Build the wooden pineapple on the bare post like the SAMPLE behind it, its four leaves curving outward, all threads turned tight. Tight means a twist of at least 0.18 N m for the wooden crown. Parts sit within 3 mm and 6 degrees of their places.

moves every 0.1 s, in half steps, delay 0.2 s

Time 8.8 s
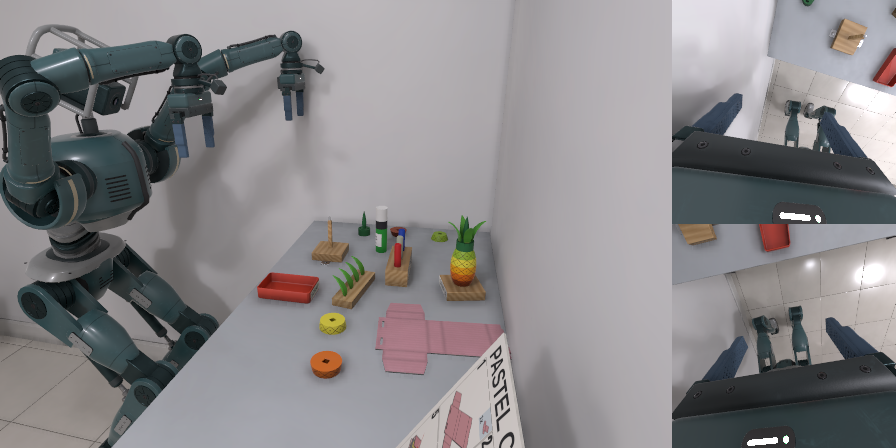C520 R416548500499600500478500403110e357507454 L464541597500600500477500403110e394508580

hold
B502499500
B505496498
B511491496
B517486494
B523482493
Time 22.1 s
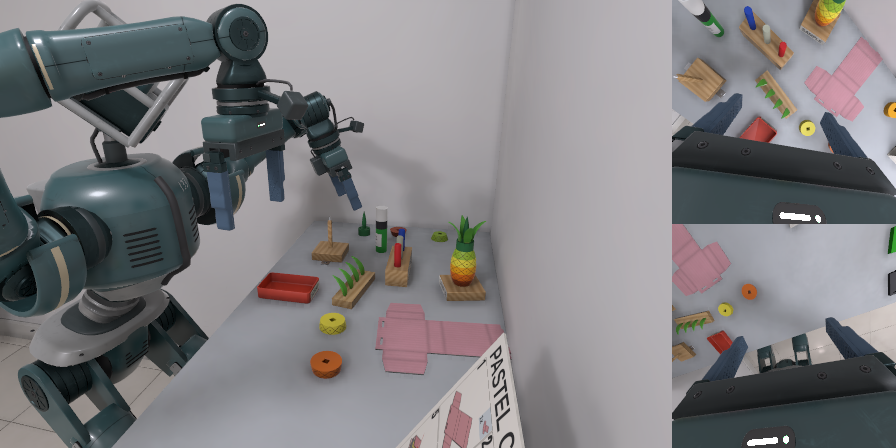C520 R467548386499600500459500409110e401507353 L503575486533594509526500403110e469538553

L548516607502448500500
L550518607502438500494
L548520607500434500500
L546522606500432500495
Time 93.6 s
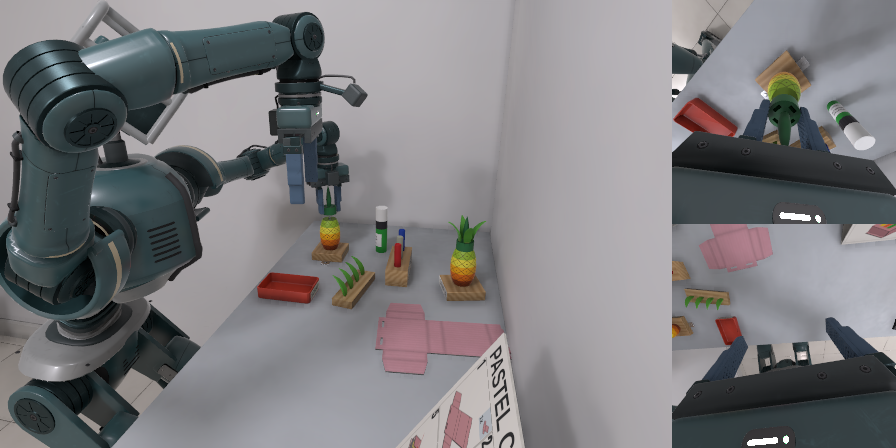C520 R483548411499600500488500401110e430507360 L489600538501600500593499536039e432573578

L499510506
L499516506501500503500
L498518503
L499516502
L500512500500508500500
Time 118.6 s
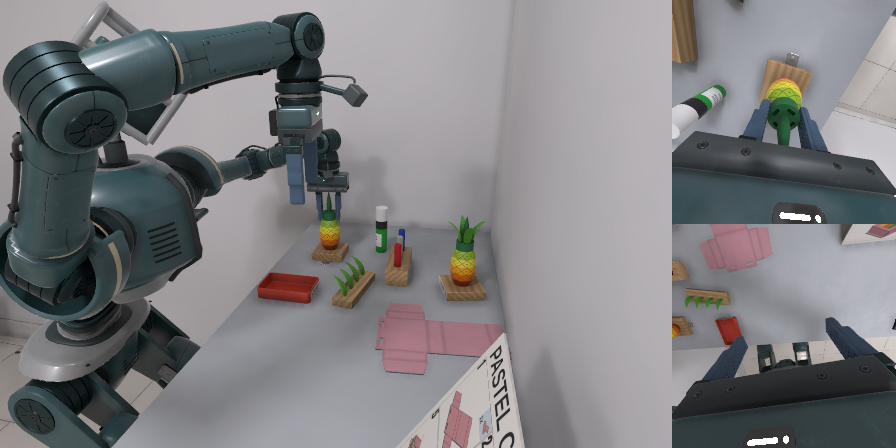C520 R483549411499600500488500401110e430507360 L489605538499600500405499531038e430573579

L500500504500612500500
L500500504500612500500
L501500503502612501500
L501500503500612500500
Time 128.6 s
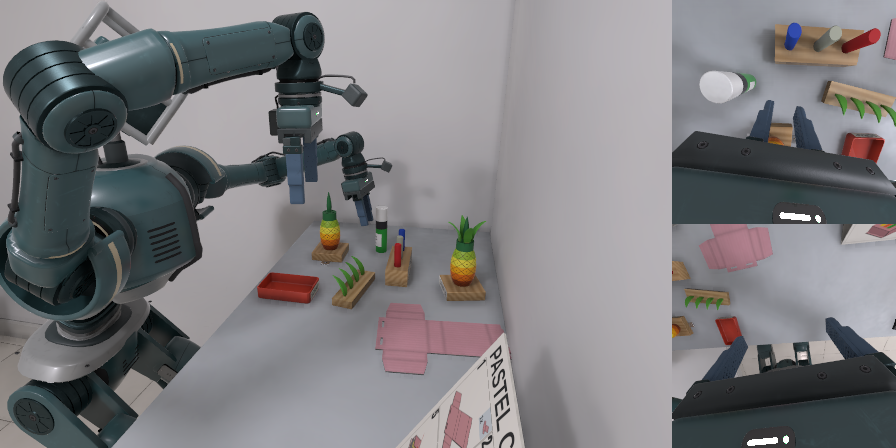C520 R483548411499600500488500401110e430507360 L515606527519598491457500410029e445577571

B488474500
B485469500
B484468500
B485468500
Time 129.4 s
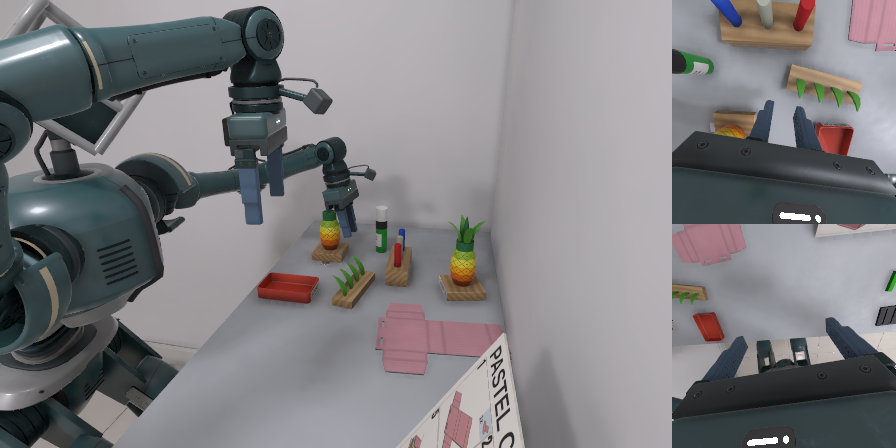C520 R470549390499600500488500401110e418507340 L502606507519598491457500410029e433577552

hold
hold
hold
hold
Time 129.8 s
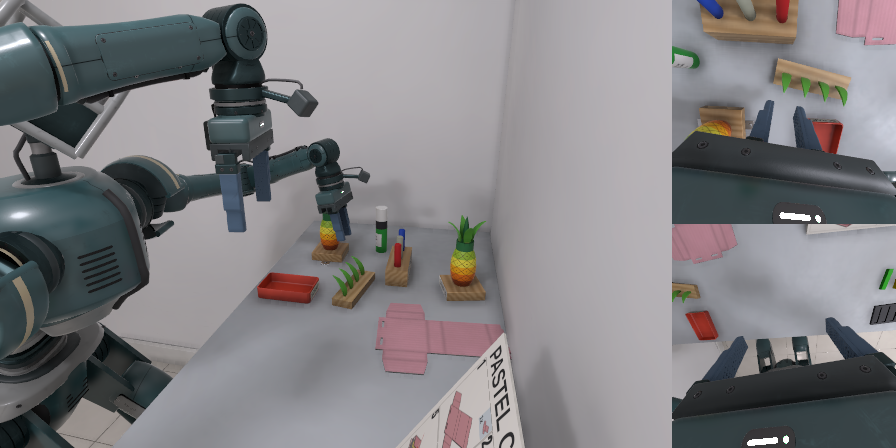C520 R467548386499600500488500401110e414507334 L499606502519598491457500410029e429577546

hold
hold
hold
L507498497
L514498492
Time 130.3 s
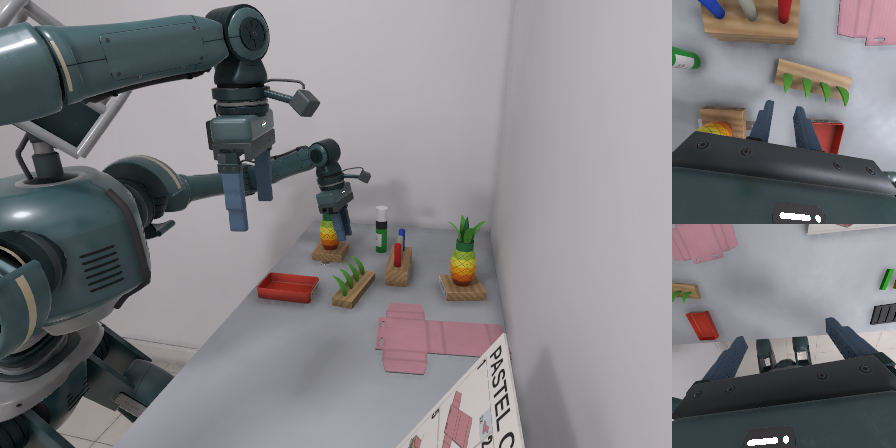C520 R467548386499600500488500401110e414507335 L499606502519598491457500410029e429577546

L527514486
L538532481
L534536483
L522524487
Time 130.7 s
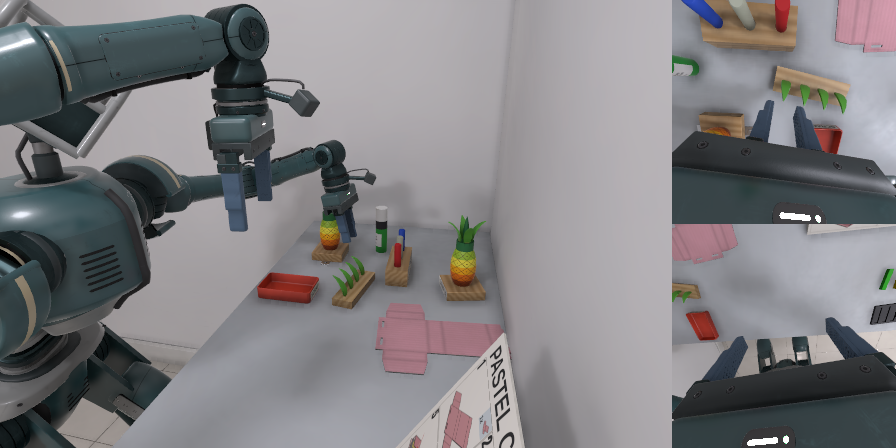C520 R467548386499600500488500401110e414507335 L503608500519598491457500410029e432578544

L510512495
hold
hold
hold
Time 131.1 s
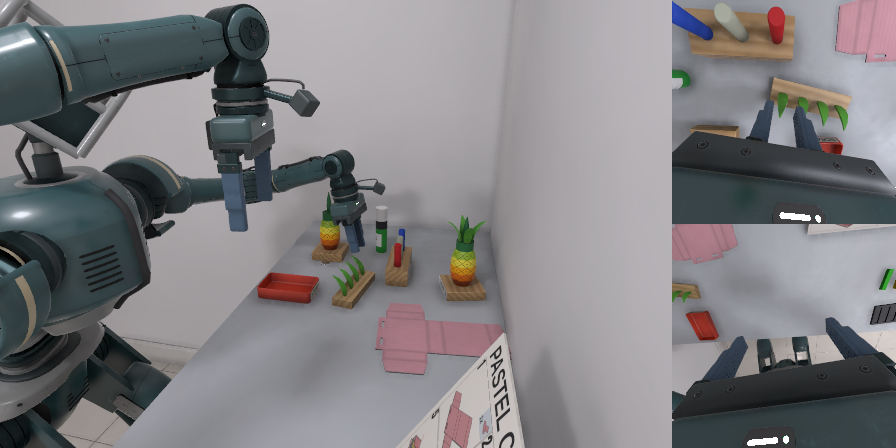C520 R467548386499600500488500401110e414507335 L507612498519598491457500410029e435581541

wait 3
L500510500
L500522500
L502538501
L502550501
L502554501
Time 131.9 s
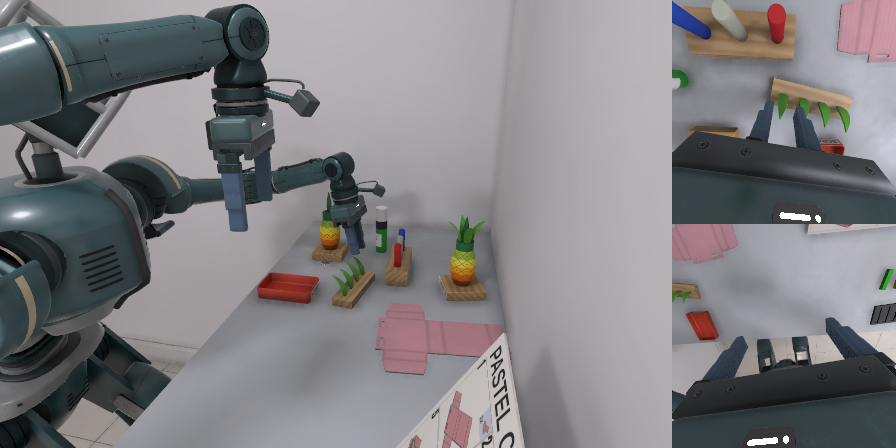C520 R467548386499600500488500401110e414507335 L507614498519598491457500410029e435581541

L500548500
L500534500
L500524500
L500512500
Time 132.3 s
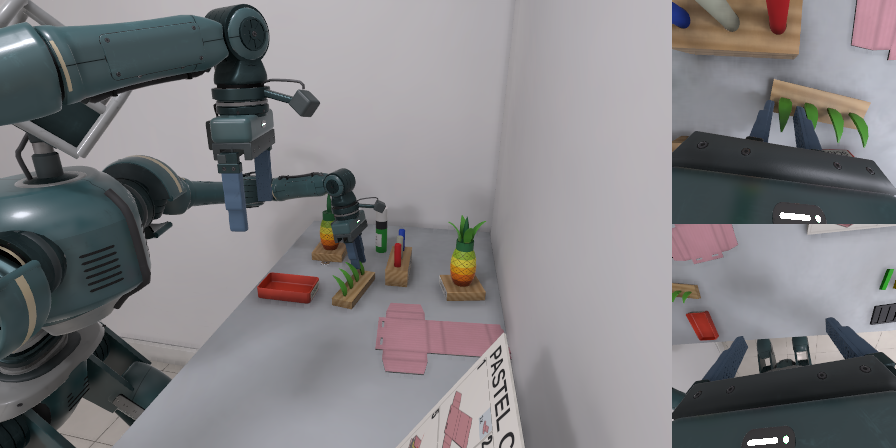C520 R467548386499600500488500401110e414507335 L508625498519598491457500410029e433585541

hold
hold
L500500500500500500471
hold
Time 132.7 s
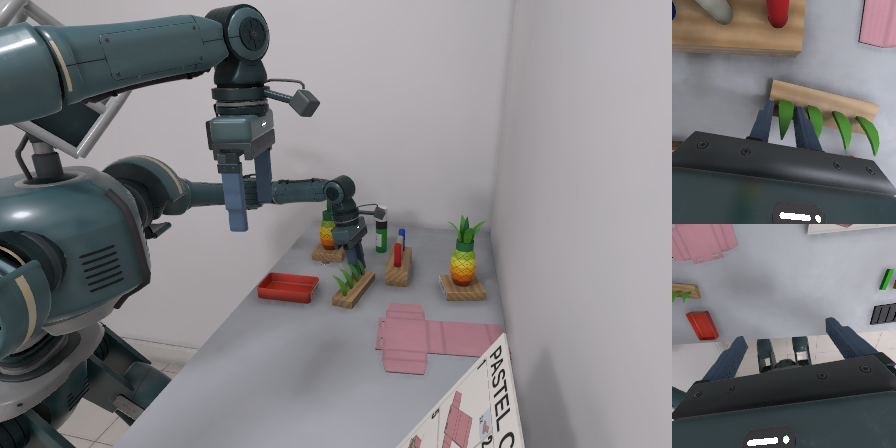C520 R467548386499600500488500401110e414507335 L508628498519598491457500410029e433586541

hold
hold
hold
hold
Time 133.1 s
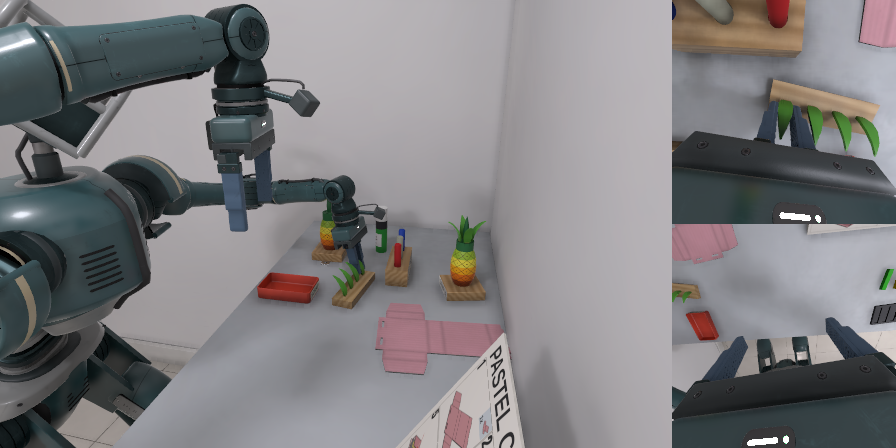C520 R467548386499600500488500401110e414507335 L508628498519598491457500410017e433586541

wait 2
L500490500
L498476499
L493458500
L483446501
L458438503
L434436504500502500500
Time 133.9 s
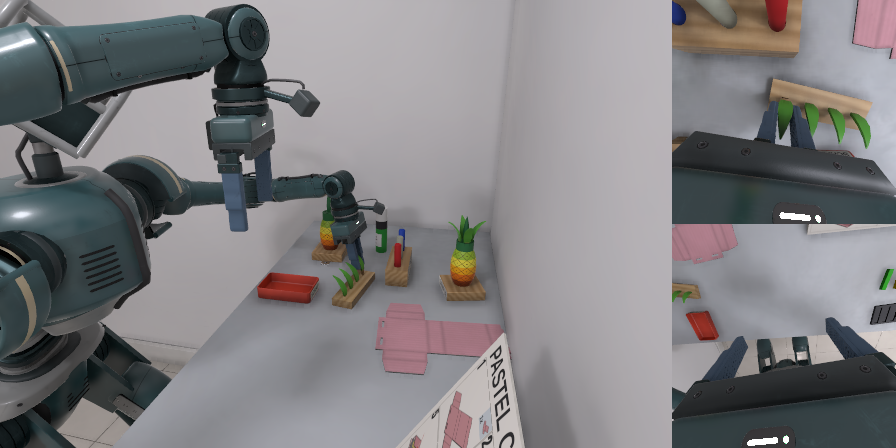C520 R467548386499600500488500401110e414507335 L507623498519598491457500410017e433584541

L414442506500504500500
L405454505501506503500
L400462507501506503500
L398464510501506503500
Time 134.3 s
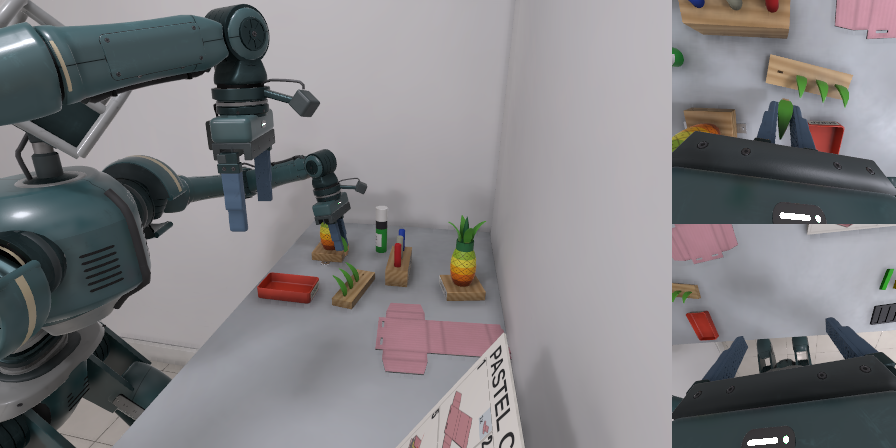C520 R467548386499600500488500401110e414507335 L495610499520598491456500410017e426579547

L404462523501506503500
L419460540500508504500
L454458563501508503500
L489458583501506503500
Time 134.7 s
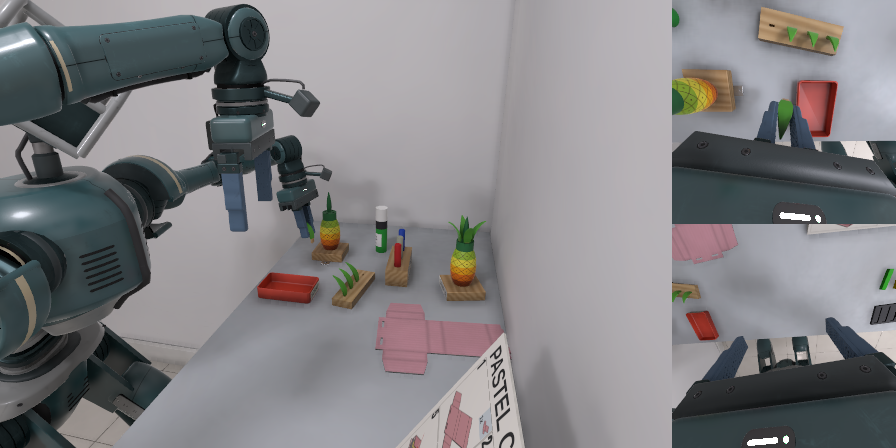C520 R467548386499600500488500401110e414507335 L474602502518598491452501412017e409569555

L521462592501506503500
L540468592502506501500
L547472592502506501500
L550472591502504501500
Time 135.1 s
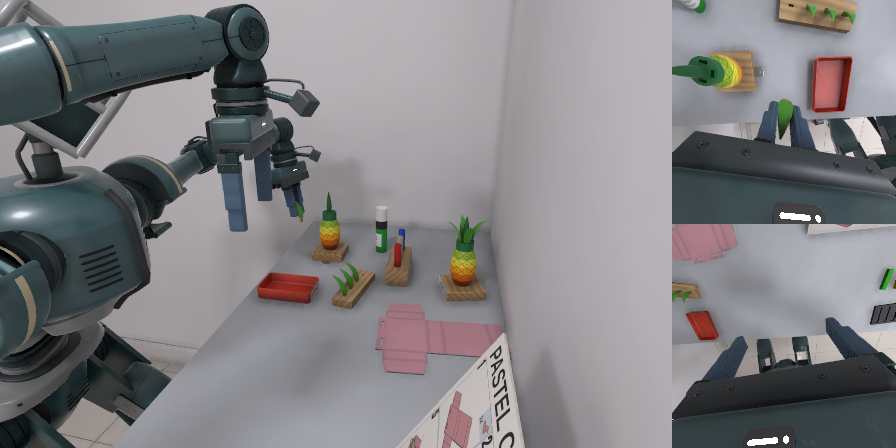C520 R467548386499600500488500401110e414507335 L470593518516598489448499415017e397562557

L545480579
L539488566
L526502542503500499500
L516514524
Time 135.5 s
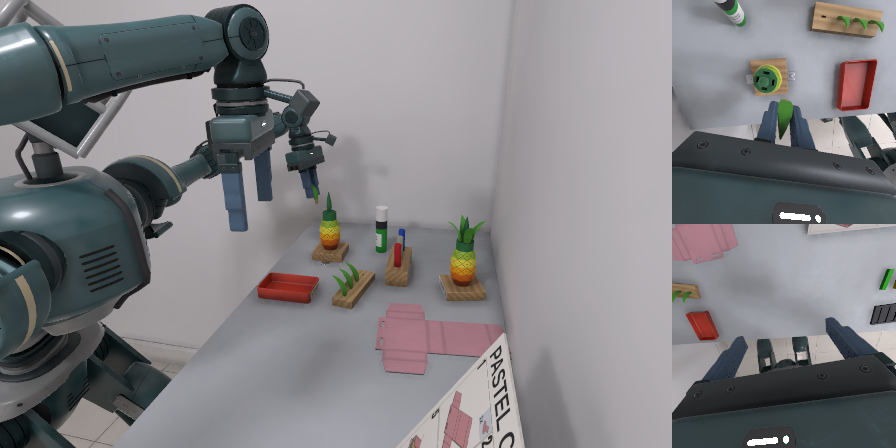C520 R467548386499600500488500401110e414507335 L480588536515598489445499417017e405566556

L509522508
L507522500
L504514498
hold
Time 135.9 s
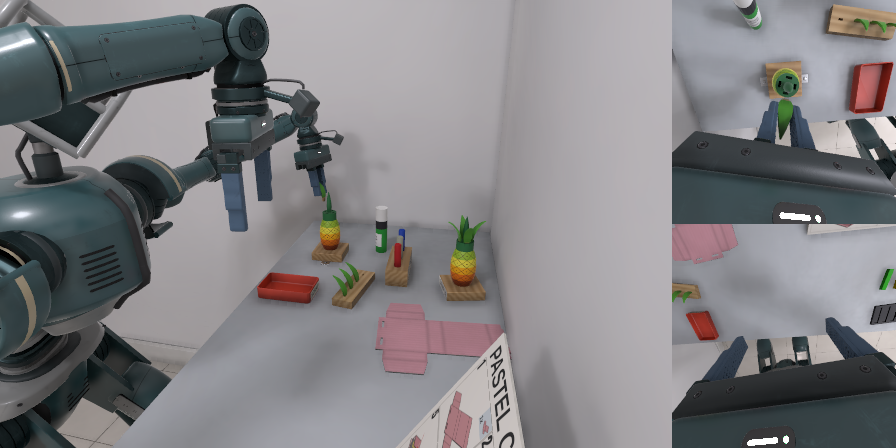C520 R467548386499600500488500401110e414507335 L484590542515598490445500417017e408567555

hold
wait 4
L498506499
L497514498497498501500
L497518498
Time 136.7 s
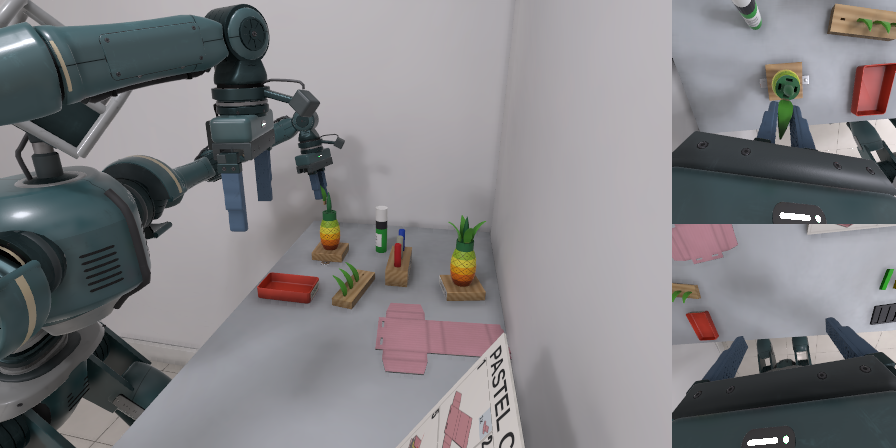C520 R467548386499600500488500401110e414507335 L484591542515598490445500417017e407567555

L498518499499498502500
L501514498
L504508498
L505506499
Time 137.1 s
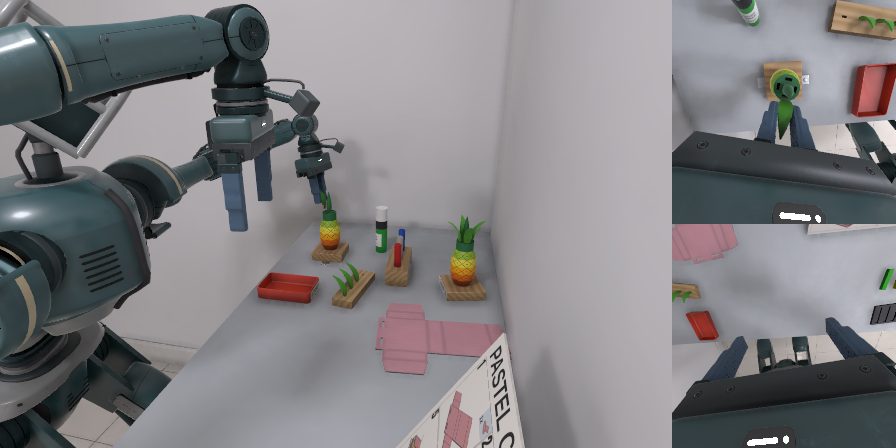C520 R467548386499600500488500401110e414507335 L484595542514598489446498416017e405567556

L504506500
L502508501
L500510500
L498514499
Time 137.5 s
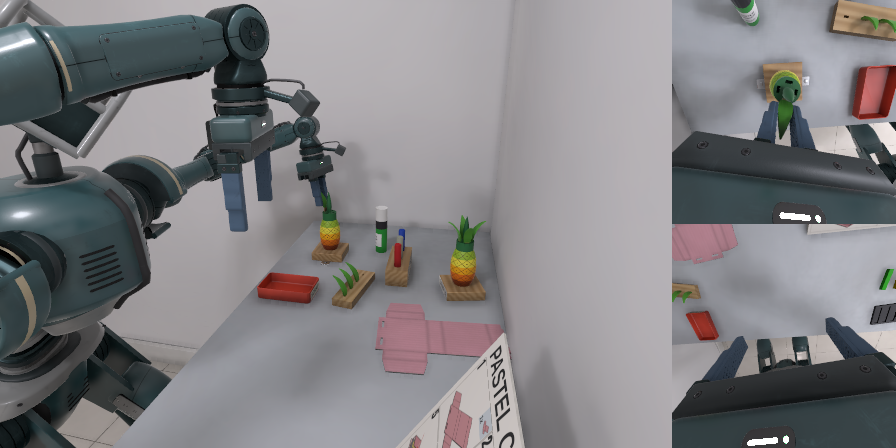C520 R467548386499600500488500401110e414507335 L484596541514598489446498416017e406567556

L497514501
hold
hold
L500502500
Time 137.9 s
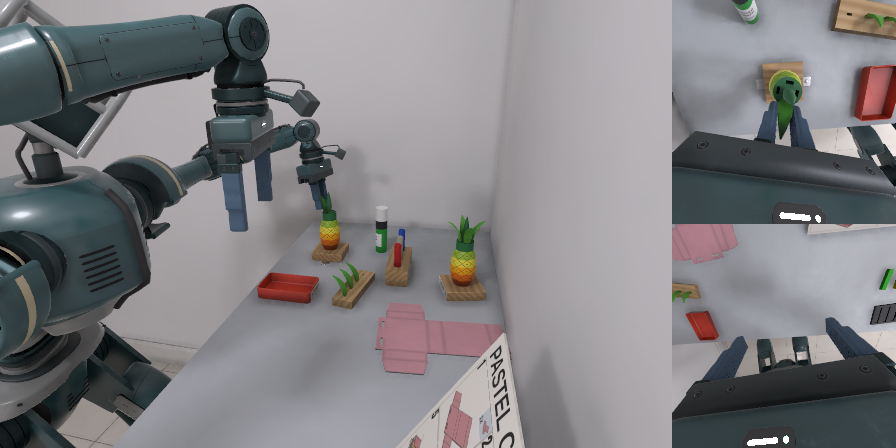C520 R467548386499600500488500401110e414507335 L484599542514598489446498416017e405566556

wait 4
L500500500500500500510
hold
hold
hold
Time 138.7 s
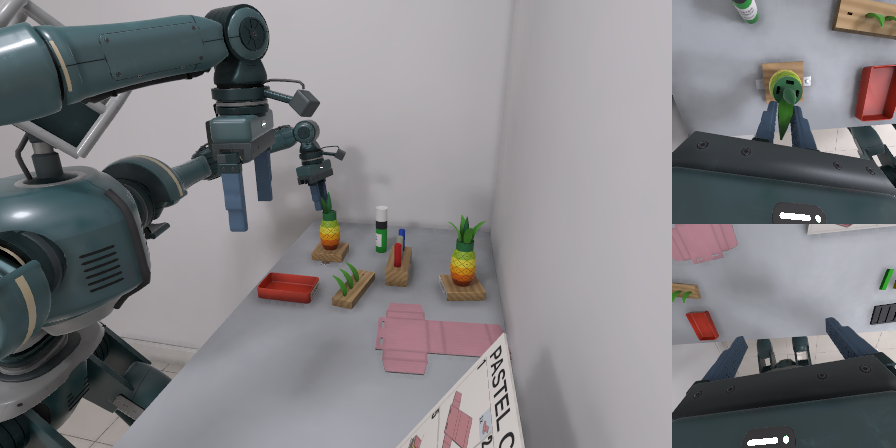C520 R467548386499600500488500401110e414507335 L484599542514598489446498416024e404566556

L499494502
L496484502
L496468502
L493452503
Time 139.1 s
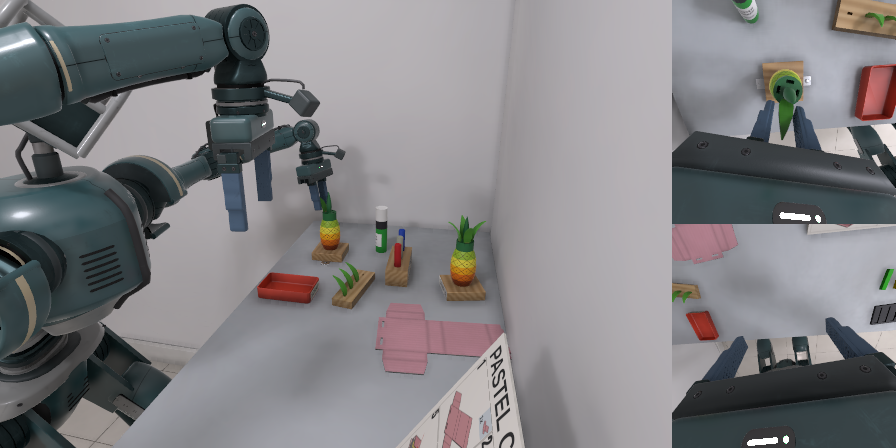C520 R467548386499600500488500401110e414507335 L484599542514598489446498416027e404566556

L494444499
L492442490
L488456467
L478480437500498500500
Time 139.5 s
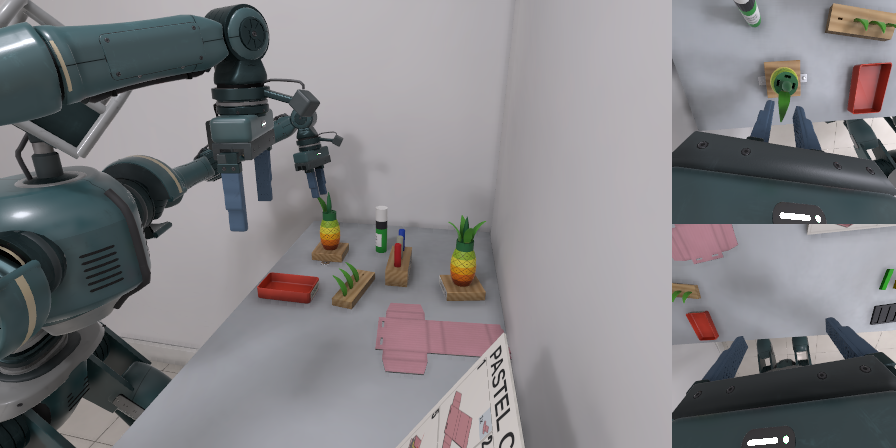C520 R467548386499600500488500401110e414507335 L483588542514598489446498416027e407567556

L470504414
L468524403498496499500
L474538400498494499500
L485546397497494501500
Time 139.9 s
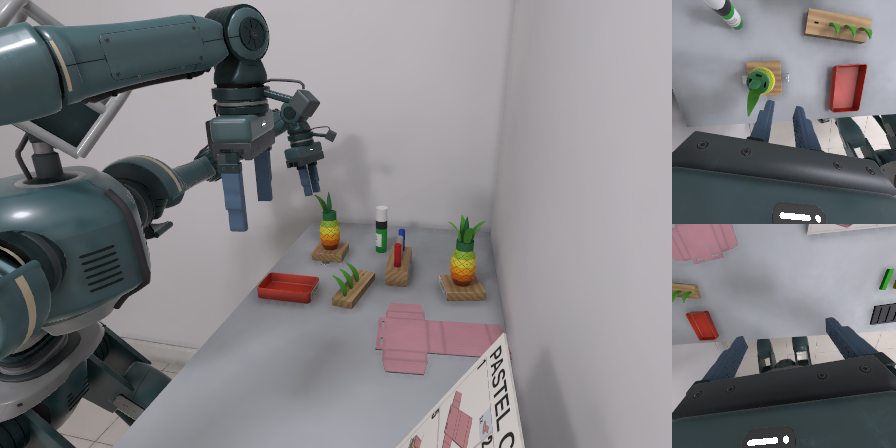C520 R467548386499600500488500401110e414507335 L478585528515598490447499415027e407567555

L500550400496494500500e535516493
L514550401e551522486
L526548403498496499500e573536472
L538548406498494499500e584546462
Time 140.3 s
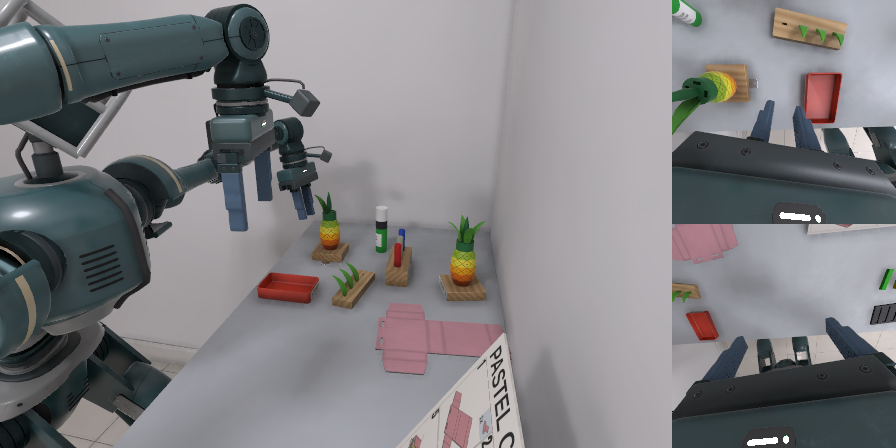C520 R467548386499600500488500401110e414507335 L476595507516598490451499413027e410569555

L548548410498494499500
L555546414498494499500
L555542421498494499500
L552538431
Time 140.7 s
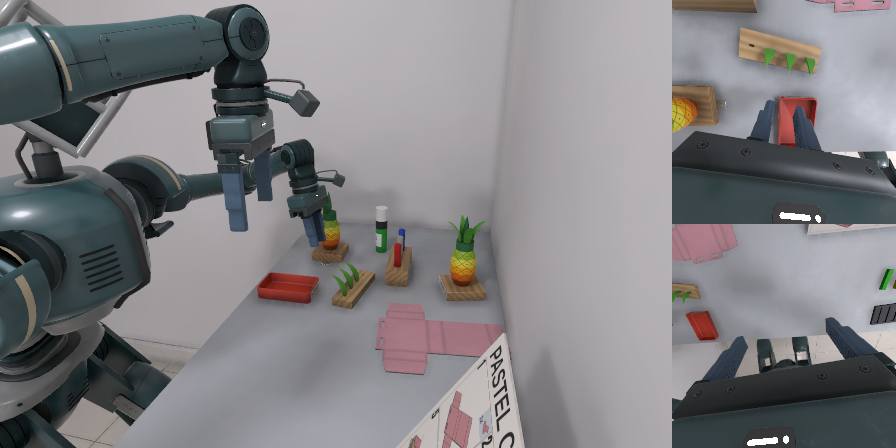C520 R467548386499600500488500401110e414507335 L484605487517598490455499411027e426577547

L543528449
L530518467
L516510482
hold
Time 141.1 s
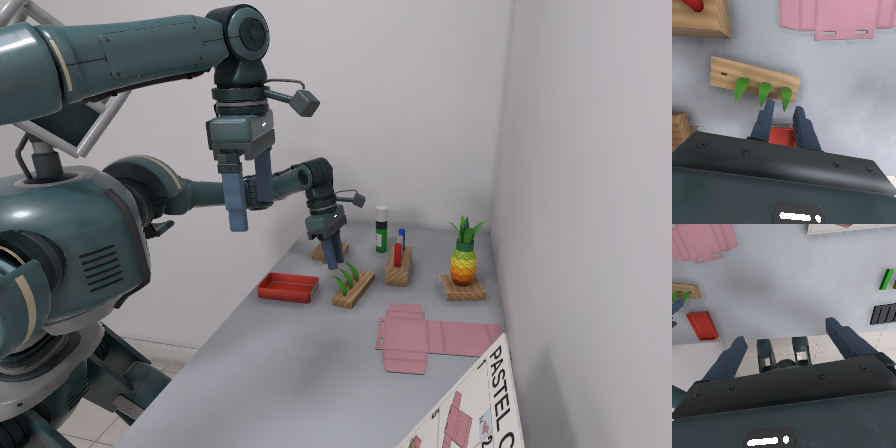C520 R467548386499600500488500401110e414507335 L494612474517598490457498410027e440584536

hold
L500500500
hold
hold
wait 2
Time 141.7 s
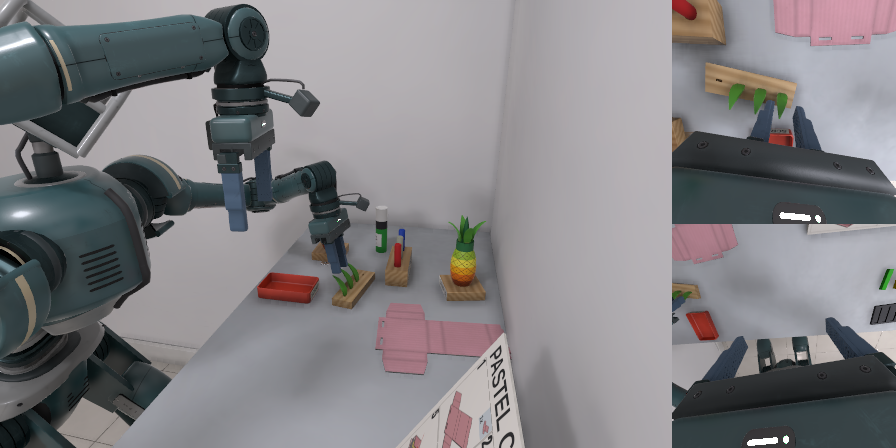C520 R467548386499600500488500401110e414507335 L495613472518598490457498410027e442585534

L502508501501498498500
L501520503
L501536503501500498500
L502548501501500498500
L500550500
L500544500
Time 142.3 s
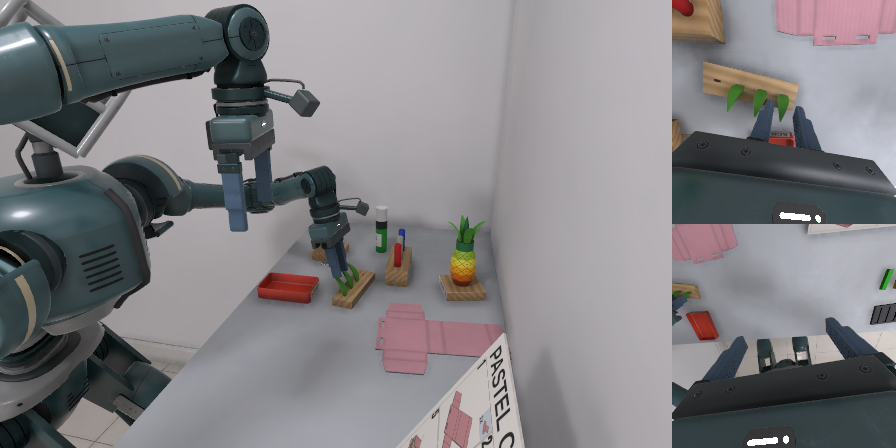C520 R467548386499600500488500401110e414507335 L495617472519598490457499410027e441587534

L500534500
L500522500
L500512500
hold
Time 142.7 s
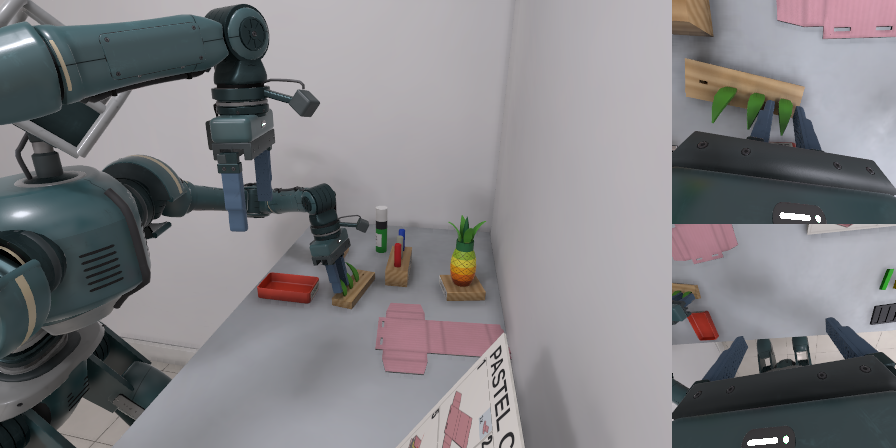C520 R467548386499600500488500401110e414507335 L496626472519598491457500410027e439590535

L500500500
L500500500500500500472
hold
hold
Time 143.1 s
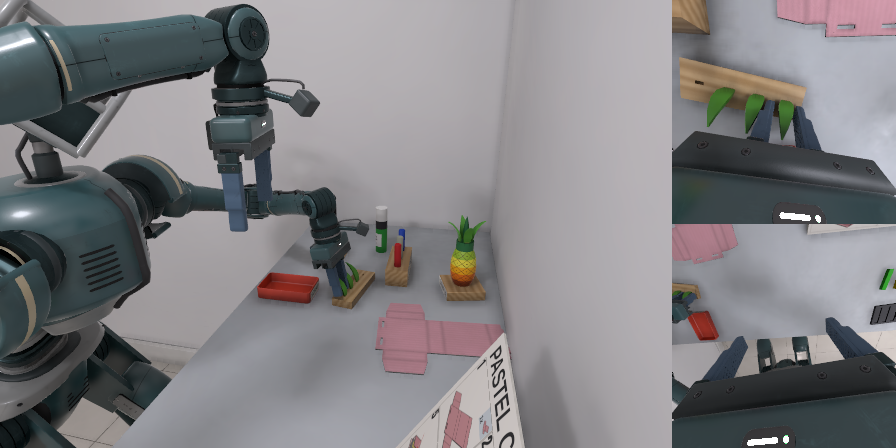C520 R467548386499600500488500401110e414507335 L496628472519598491457500410027e439590535

hold
hold
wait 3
L500488500
L500476500
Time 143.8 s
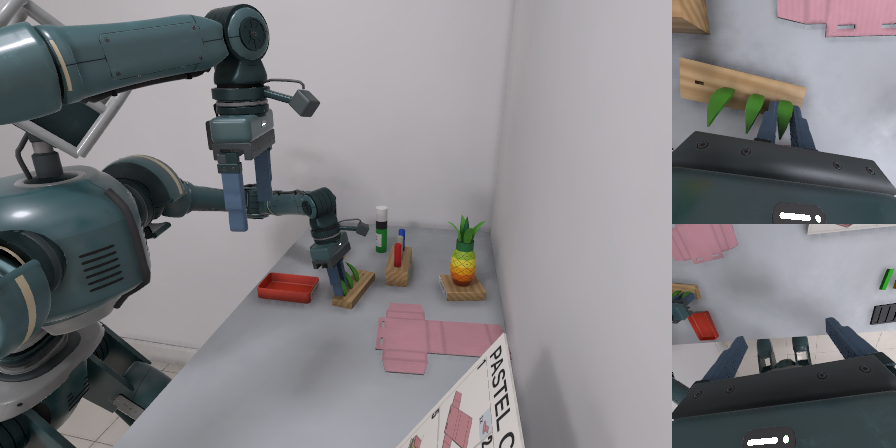C520 R467548386499600500488500401110e414507335 L496628473519598491457500410017e438590535

L499458502
L498444508500498500500
L495428527500484500500
L492420547500468500500
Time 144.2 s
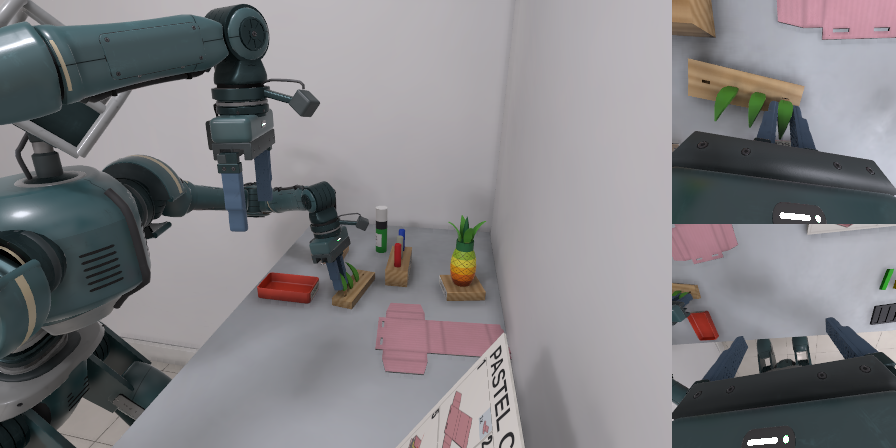C520 R467548386499600500488500401110e414507335 L496623473519598491457500410017e439589535

L490424562499452502500e484464526
L490438571501438503500e482462526
L488452577501432503500e475456529
L488458582499432502500e471456529
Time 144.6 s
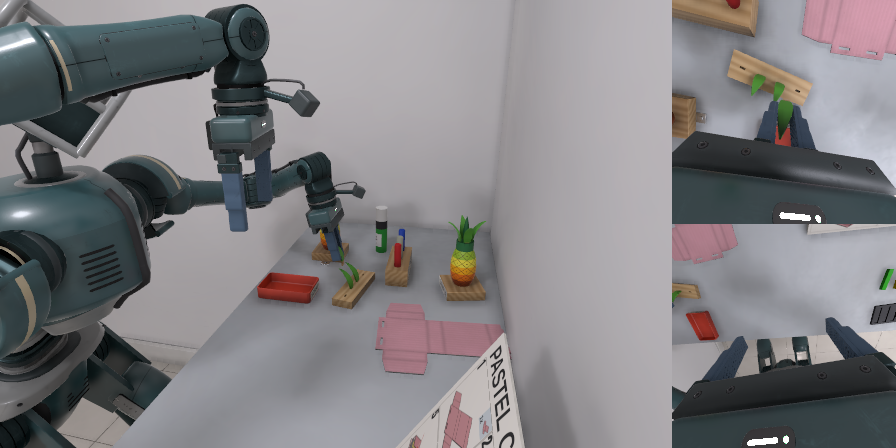C520 R467548386499600500488500401110e414507335 L494607481521598495478500403017e438582538

L485462582499432502500e465460530
L485466582499432502500e465468526
L487468583499432502500
L485470587499432502500
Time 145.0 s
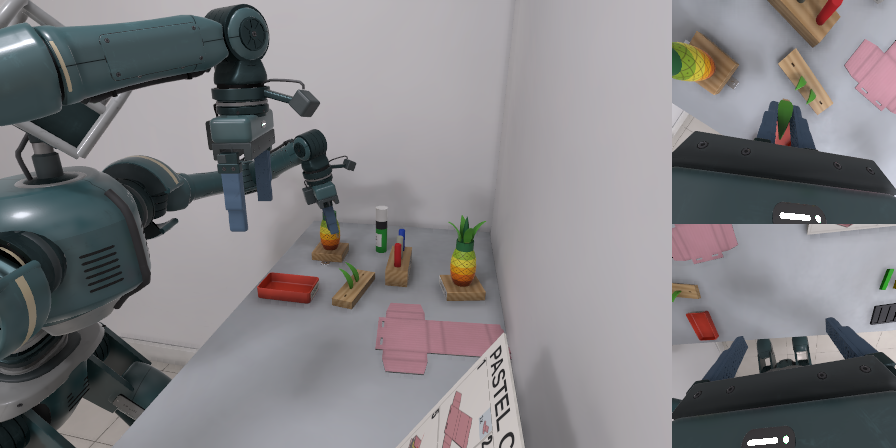C520 R467548386499600500488500401110e414507335 L491598498519598505528500404017e432573545

L484472588499434502500
L484472588497440501500
L486476585500456500500e465480519
L487482574500474500500e466480517
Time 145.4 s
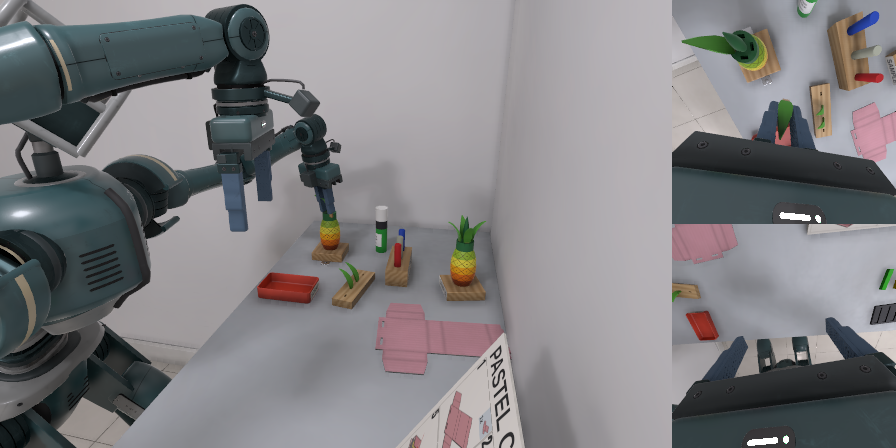C520 R467549386499600500488500401110e414507335 L488591516513598513570500429017e425570549

L492496551
L497510528
L501520514
L503522507
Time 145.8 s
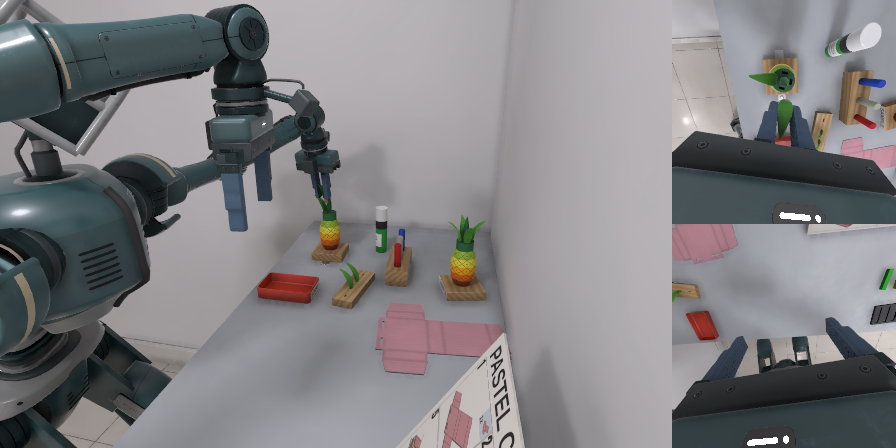C520 R467549386499600500488500401110e414506334 L486588532510598515584499446017e418566552

L502514504
L502506501
hold
hold
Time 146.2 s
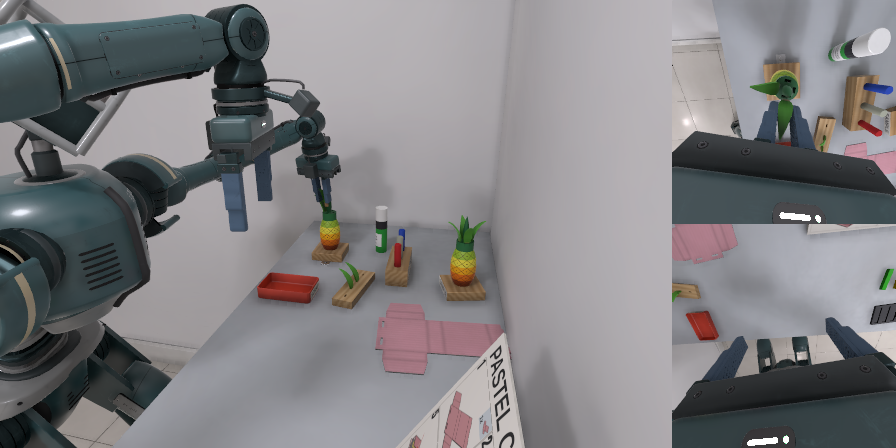C520 R467548386499600500488500401110e414506334 L486591534510598515584499446017e416567553

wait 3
L498508499499500502500
L498516499501498503500
L500520500501498503500
L500520500
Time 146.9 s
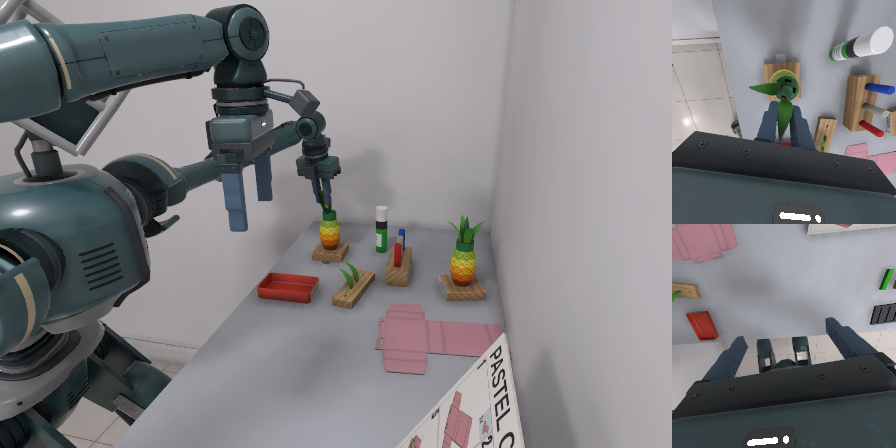C520 R467548386499600500488500401110e414506334 L486593534509599514584500446017e416567553

L501514503
L501508503
L502504504
L501504503
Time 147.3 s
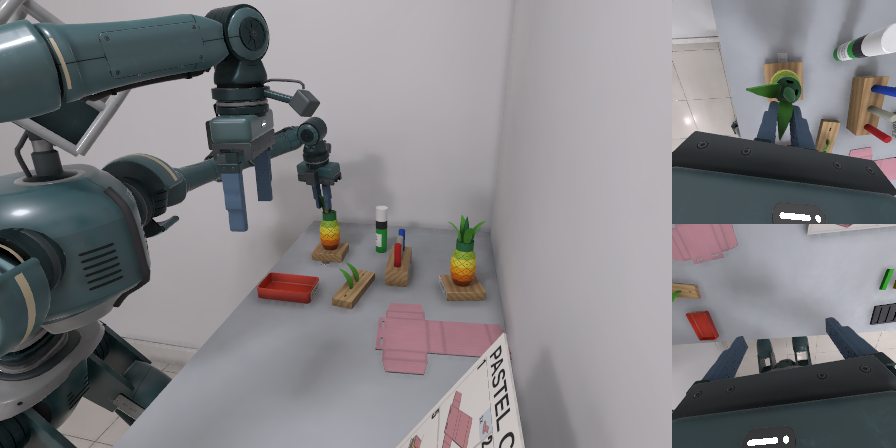C520 R467548386499600500488500401110e414506334 L486596534508599515585501447017e416568553

L501508503
L501514503
L500516500
L498516499
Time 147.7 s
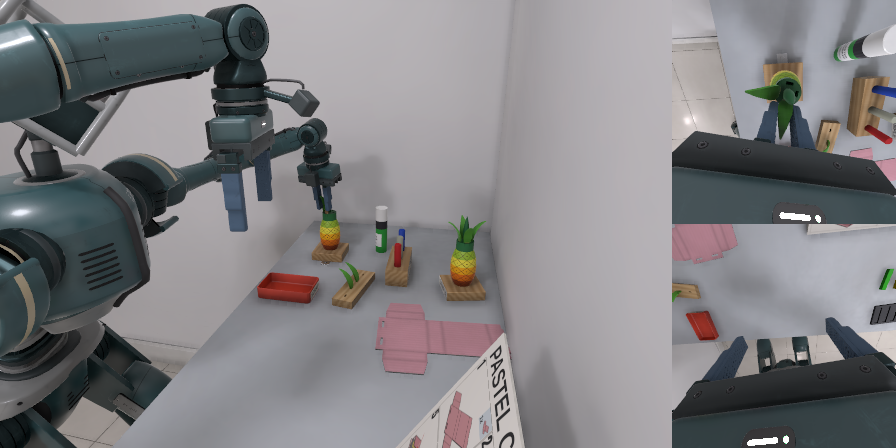C520 R467548386499600500488500401110e414506334 L486597534509599515584501446018e415568553

hold
L499506502499500502500
hold
hold
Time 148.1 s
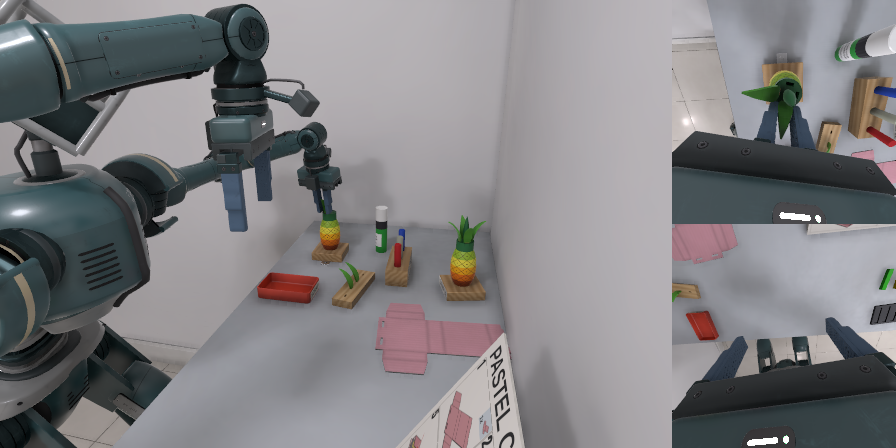C520 R467548386499600500488500401110e414506334 L486599534509598515585500447017e415568553

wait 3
L499506502499500502510
L499506502499500502509
L500502500
hold
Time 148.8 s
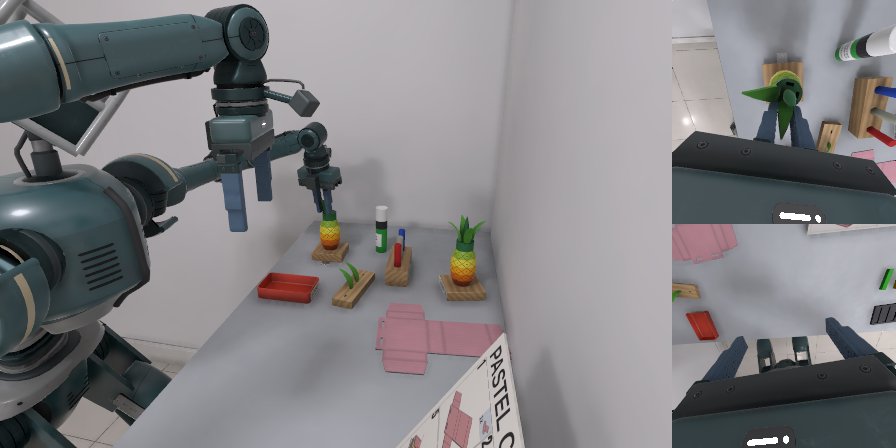C520 R467549386499600500488500401110e414506334 L486600534508599515585501447023e415568553

L499492497
L499484497
L498468496
L496454495
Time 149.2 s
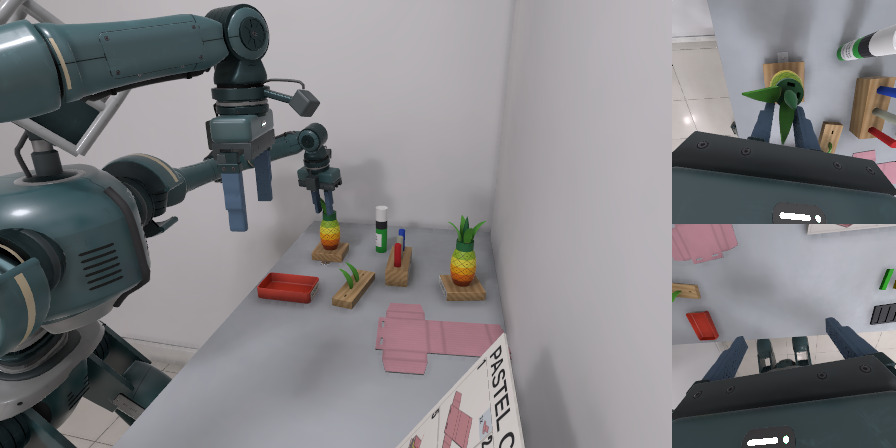C520 R467548386499600500488500401110e414506334 L486599534508599514585501447026e415568553

L497446489
Re500502500 L502448482e522484490
Re500504500 L508464467500508500500e522476490
L517486442500522500500e530484485
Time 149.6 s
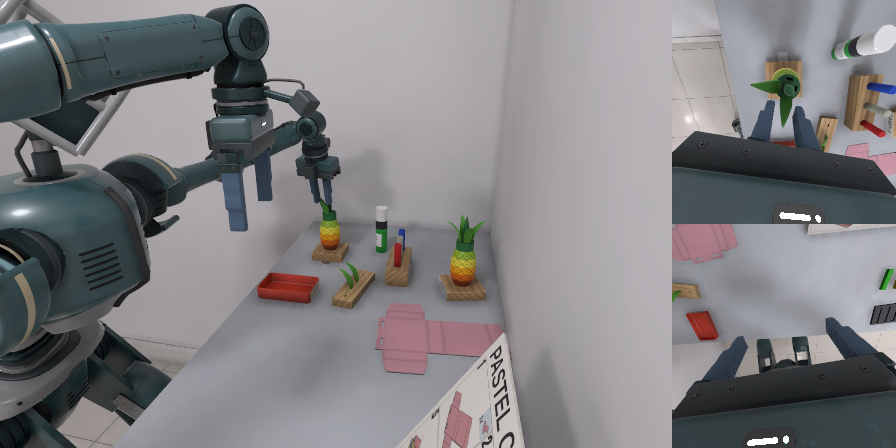C520 R467548386499600500488500401110e414506334 L485591533508599514585501447026e417567552

L520506428501538498500
L521520426501556498500
L520526433501564498500
L519532434501568498500
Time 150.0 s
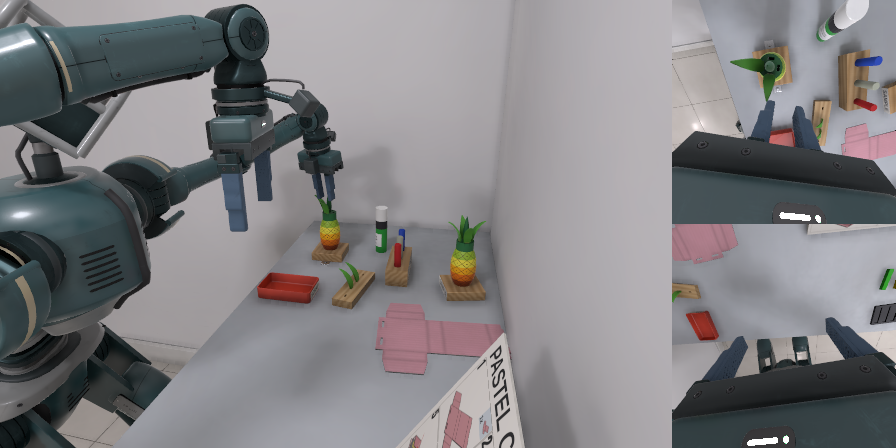C520 R467549386499600500488500401110e414507335 L488586522511599513575501434026e423564550

L520532437499568497500
L518534436499568497500
L517534438499568497500
L517536438499570497500
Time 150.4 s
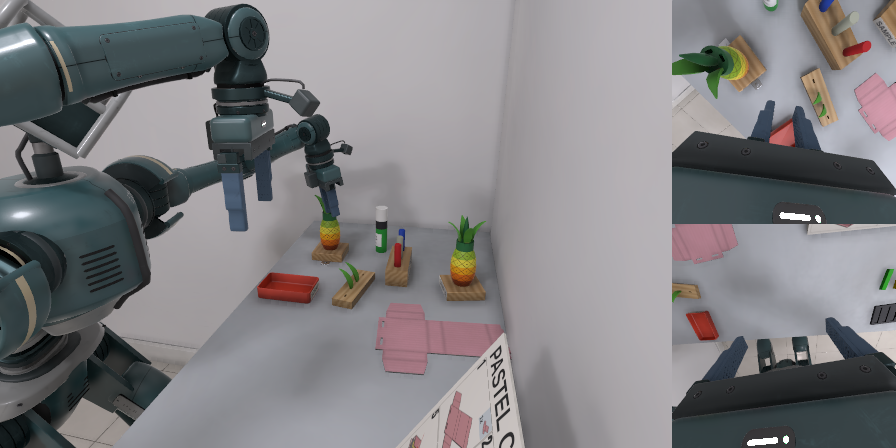C520 R467548386499600500488500401110e414507335 L492593508517598507536500407026e427566548

L517538438499568497500
L516540435499566497500e524510484
L516546435500556500500e529510480
L516548439500536500500
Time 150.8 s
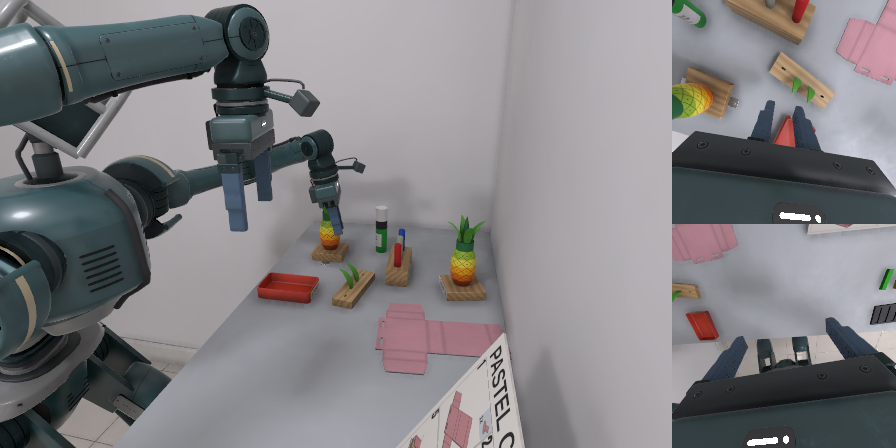C520 R467548386499600500488500401110e414507335 L496600495520598496486499401026e431569545

L513546452498518499500
L506534471
L503520488
L500508496500500500500
